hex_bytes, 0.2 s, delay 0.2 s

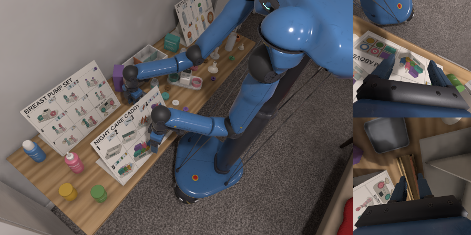R -128 1002 737, 0 100 0, 78 0 -62, 30. L 15 948 483, 0 100 0, -35 0 -94, 84. Base. Camera 1131, 9 83 55, 99 -10 0

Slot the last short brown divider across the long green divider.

7FA804860800800800AEB8008008008008008001B4800800800
